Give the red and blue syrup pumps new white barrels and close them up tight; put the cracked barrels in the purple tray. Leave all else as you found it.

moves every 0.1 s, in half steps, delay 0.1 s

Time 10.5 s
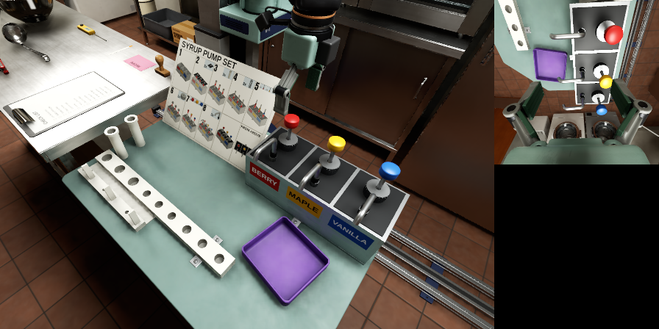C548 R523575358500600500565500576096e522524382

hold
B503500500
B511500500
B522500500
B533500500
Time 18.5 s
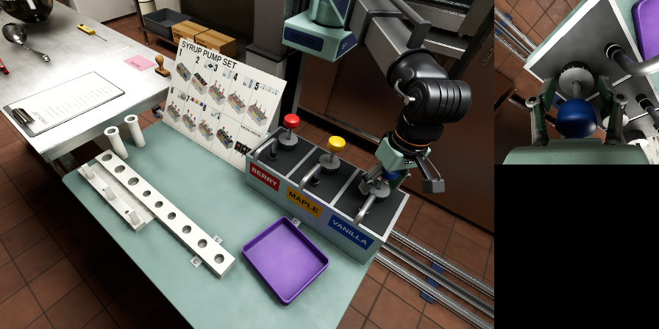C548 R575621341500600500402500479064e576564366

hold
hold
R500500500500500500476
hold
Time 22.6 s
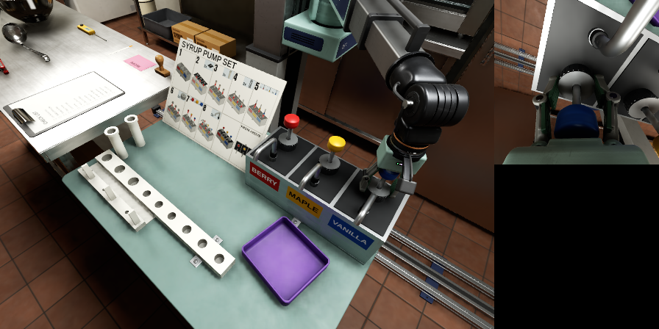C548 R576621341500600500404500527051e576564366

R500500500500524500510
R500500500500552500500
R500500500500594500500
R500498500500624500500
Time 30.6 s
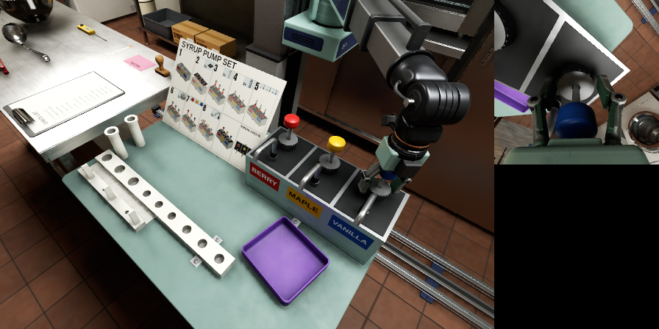C548 R576620341500600500597500477061e576563366

R500500500500654500500
R500500500500654500500
R500500500500654500500
R500500500500654500500
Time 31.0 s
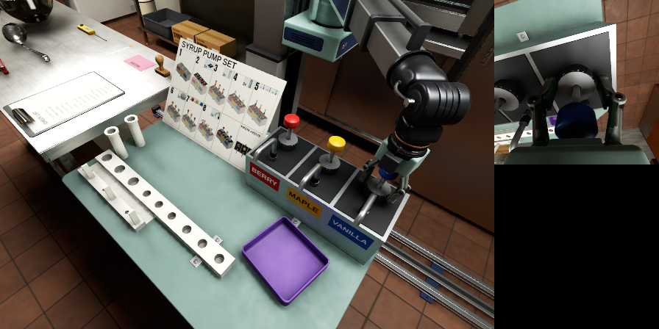C548 R576620341500600500543500410061e576563366

R500500500500654500500
R500500500500654500500
R500500500500654500500
R500500500500654500500
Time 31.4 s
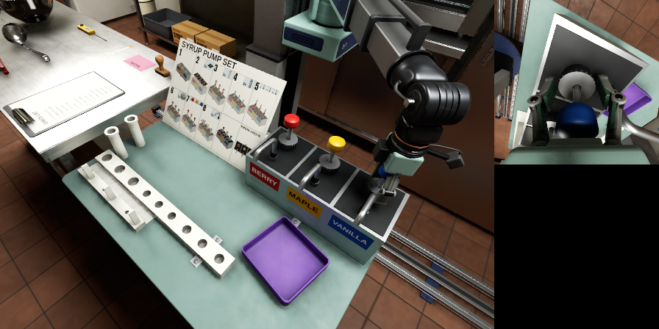C548 R576620341500600500457500410061e576563366

R500500500500650500500
R500500500500628500500
R500500500500600500500
R500500500500562500500
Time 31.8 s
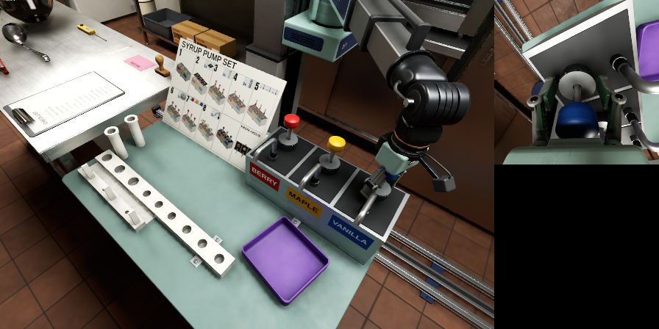C548 R576620341500600500406500466061e576563366

R500500500500526500479
R500500500500484500500
R500500500500448500500
R500500500500408500500
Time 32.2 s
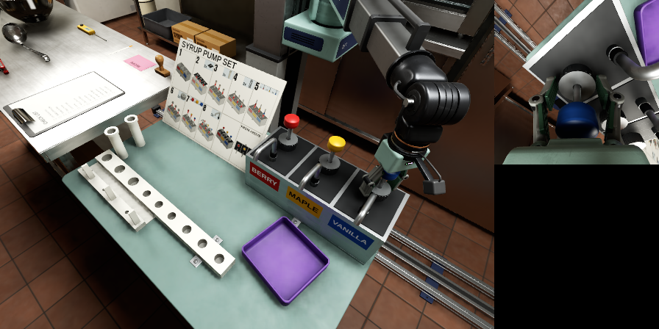C548 R575620341500600500406500467051e576563366

R500500500500378500500
R500500500500358500500
R500500500500350500500
R502500500500346500500
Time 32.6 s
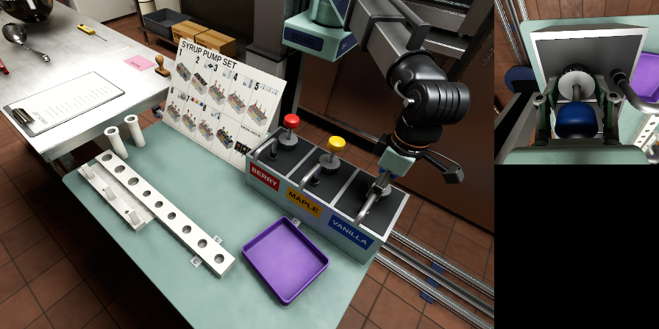C548 R575620341500600500464500407051e576563366

R502500500500346500500
R502500500500346500500
R502500500500346500500
R502500500500346500500
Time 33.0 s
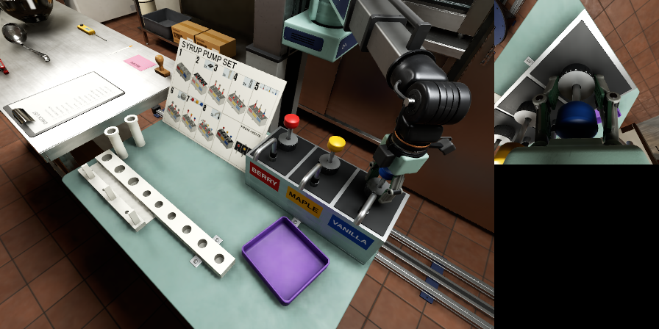C548 R575620341500600500540500408051e576563366

R502500500500346500500
R502500500500346500500
R502500500500346500500
R502500500500346500500
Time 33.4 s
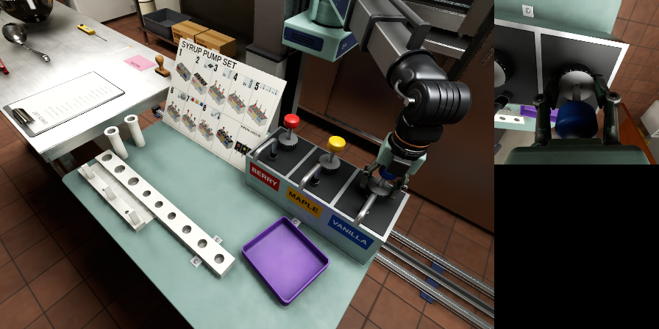C548 R576620341500600500596500474051e576563366

R500500500500346500500
R500500500500346500500
R500500500500346500500
R500500500500346500500
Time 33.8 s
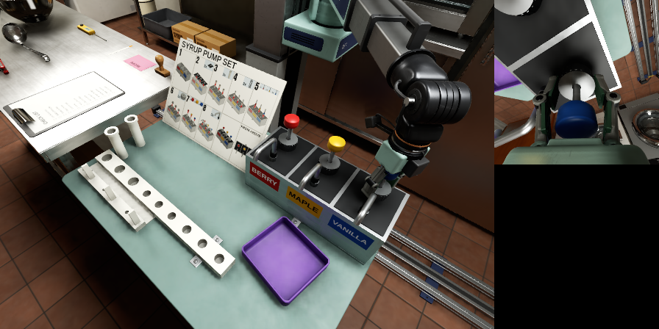C548 R576620341500600500581500559051e576563366

R500500500500346500500
R500500500500346500500
R500500500500346500500
R500500500500346500500
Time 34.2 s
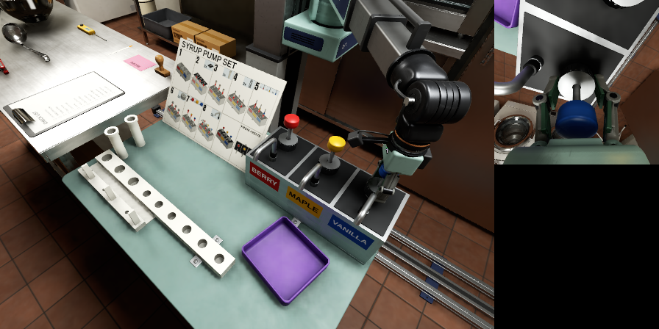C548 R576620341500600500505500600051e576563366

R500500500500346500500
R500500500500346500500
R500500500500350500500
R500500500500372500500
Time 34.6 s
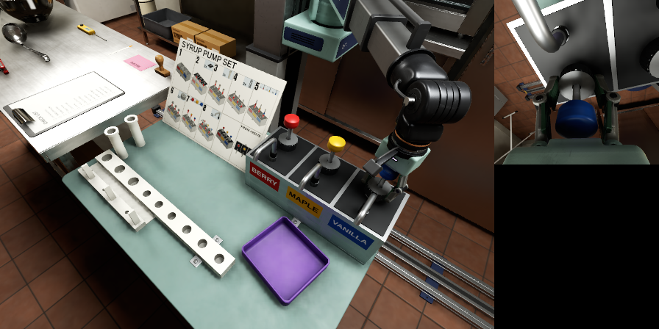C548 R576620341500600500426500567051e576563366

R500500500500400500500
R500500500500438500500
hold
hold
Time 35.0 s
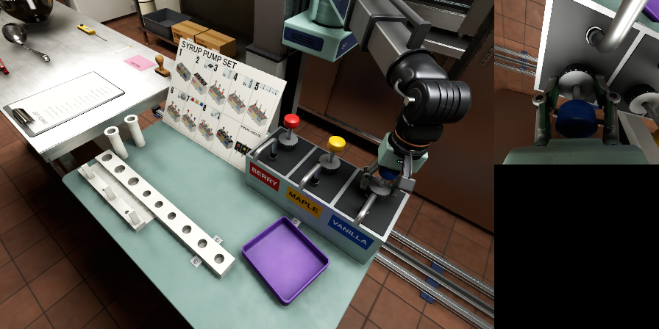C548 R576620341500600500404500528051e576563366

hold
hold
R500500500500522500510
R500500500500548500500
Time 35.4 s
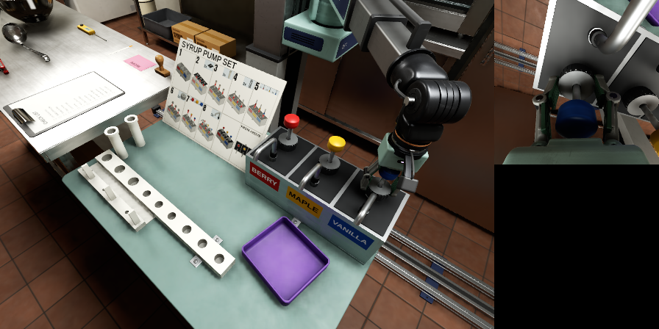C548 R576620341500600500405500532056e576563366

R500500500500586500500
R500500500500614500500
R500500500500632500500
R500500500500638500500
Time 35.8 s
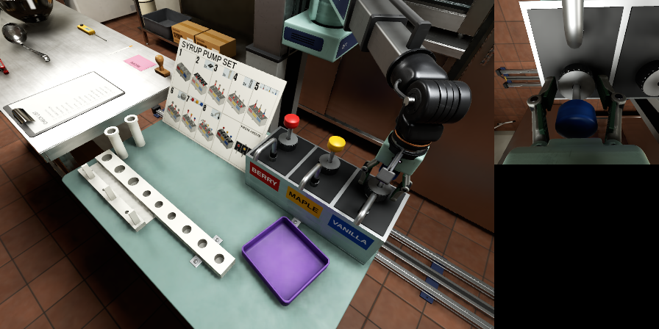C548 R576620341500600500436500577061e576563366

R500500500500640500500
R500500500500640500500
R500500500500640500500
R500500500500640500500
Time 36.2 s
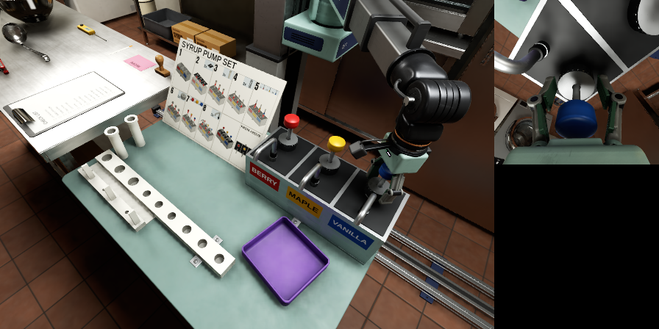C548 R576620341500600500521500598061e576563366

R500500500500640500500
R500500500500642500500
R500500500500642500500
R500500500500638500500
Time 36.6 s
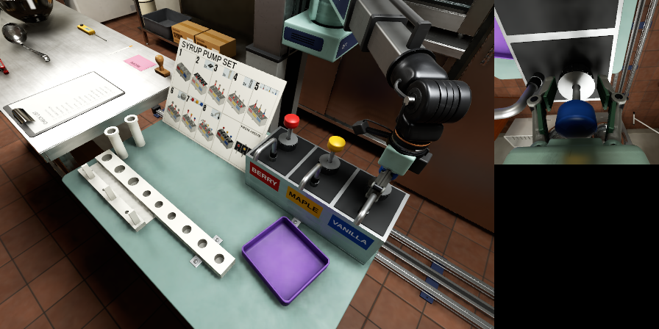C548 R576620341500600500580500559061e576563366

R500500500500618500500
R500500500500592500500
R500500500500556500500
R500500500500524498479
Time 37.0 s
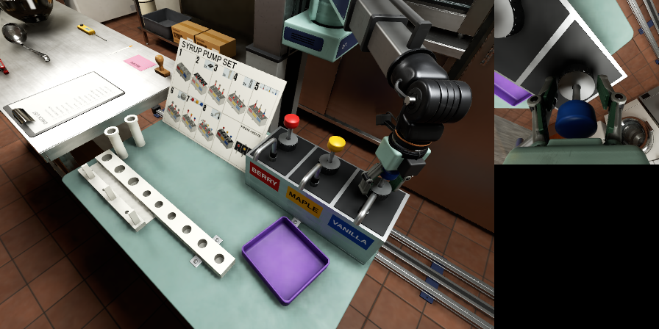C548 R576620341500600500600500503061e576563366

R500500500500486498500
R500500500500454500500
R500500500500416500500
R500500500500386500500
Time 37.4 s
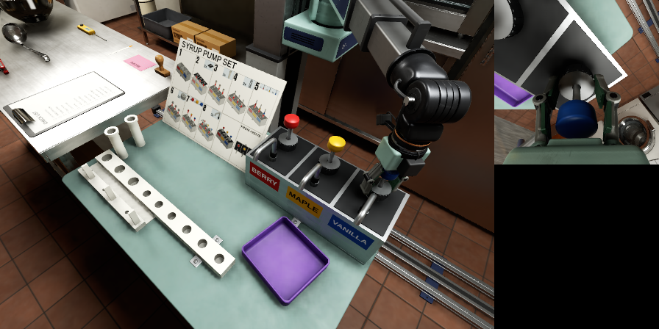C548 R575620341500600500597500524051e576563366

R500500500500368500500
R500500500500362500500
R502500500500360500500
R502498500500360500500
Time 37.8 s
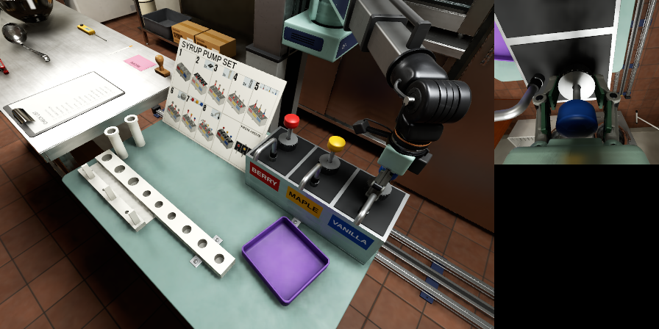C548 R575619341500600500553500585051e576563366

R502498500500358500500
R502498500500358500500
R502498500500358500500
R502498500500360500500
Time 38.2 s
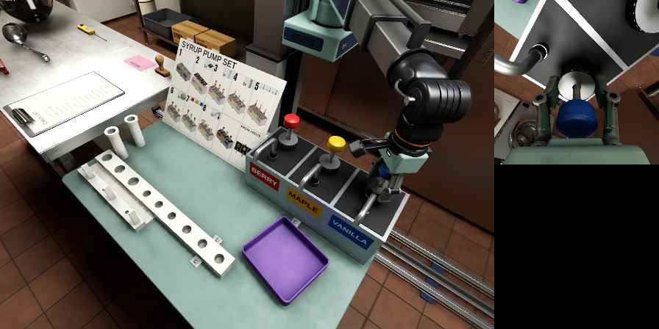C548 R576619341500600500474500597051e576562366

R500498500500360500500
R500498500500362500500
R500498500500382500500
R500498500500408500500
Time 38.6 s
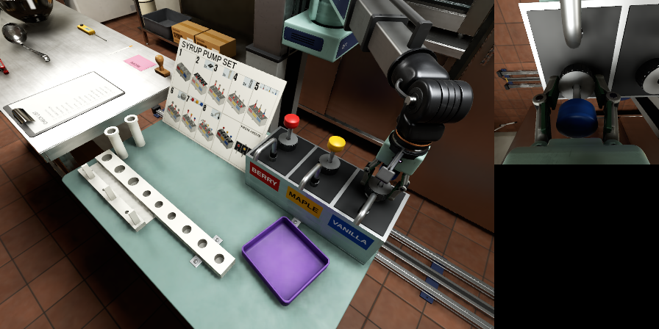C548 R576619341500600500413500550051e576562366

R500494500500444500500
R500490500500472500500
R500490500
hold
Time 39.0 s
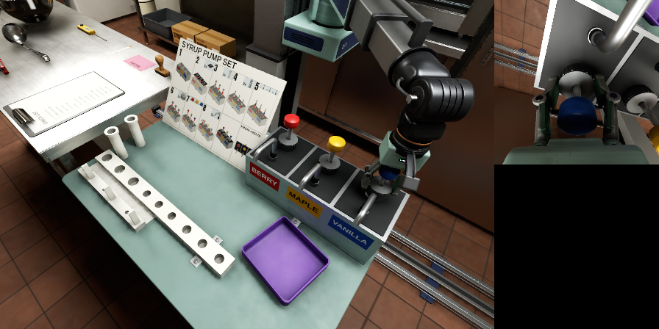C548 R576618341500600500404500527051e576561366

hold
hold
hold
R500498500
hold
R500498502
R500498502
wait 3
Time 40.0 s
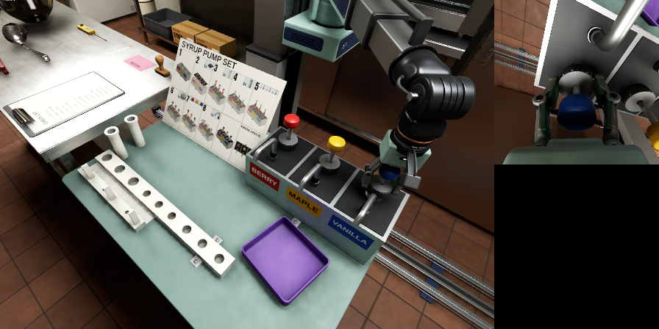C548 R576618341500600500404500527051e576561366

R500480500
R500456500
R500418500
R500392500
R496382499
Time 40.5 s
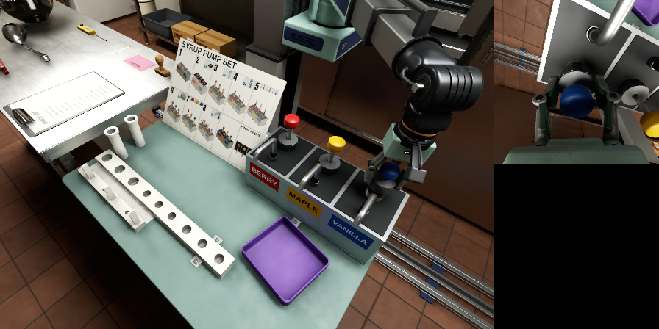C548 R576607341500600500404500527051e576552366

R488390499502502499500
R454414495506508499500
R415442487512518501500
R378476470512526501500
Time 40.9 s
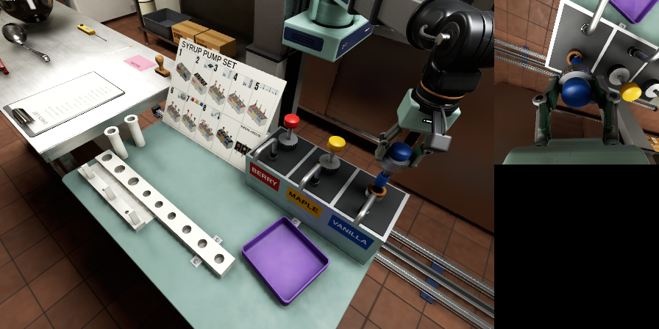C548 R572592340500600502404499529051e571538363

R361504456509530498500
R356526440501530496500
R359538430495530495500
R362546423489528495500
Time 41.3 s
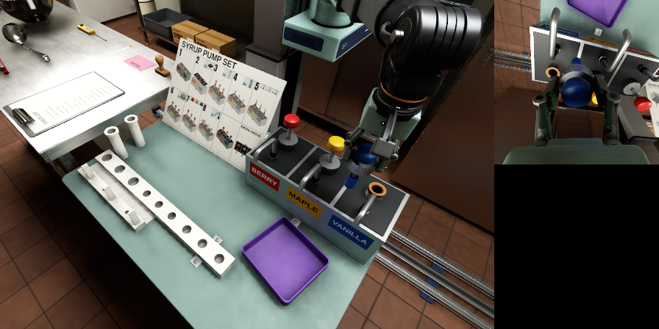C548 R549592332502600506411499545051e549540352

R365550422484528496500
R366556426484526496500
R364556434486526499500
R359560445490526500500
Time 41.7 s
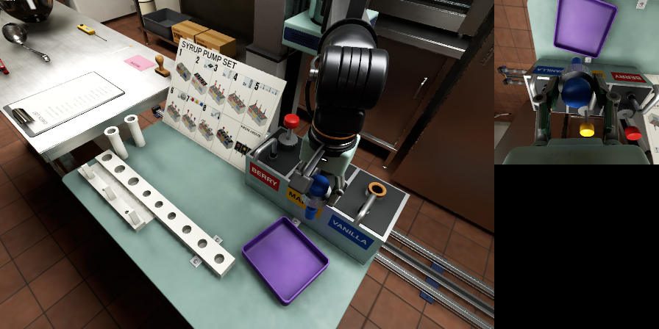C548 R523603318506600497420506560051e527548343

R354560456493526502500
R353564470501526504500
R356568483507526506500
R374576494511522507500
